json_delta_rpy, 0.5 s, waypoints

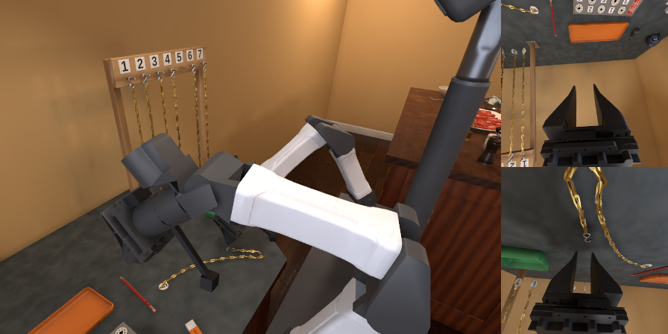R 411 -3 823, 53 8 -85, -15 99 0, 25. L 370 360 1111, 76 14 -63, -15 99 4, 32. Camera 30 572 1497, 42 -76 -50, -86 -50 4

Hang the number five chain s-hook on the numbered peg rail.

{"right": {"position": {"x": -9.5, "y": 0.4, "z": -19.6}, "rotation": {"roll": -0.3, "pitch": 0.3, "yaw": 11.8}}, "left": {"position": {"x": -0.1, "y": -0.2, "z": -0.2}, "rotation": {"roll": 0.0, "pitch": -0.1, "yaw": -0.1}}}
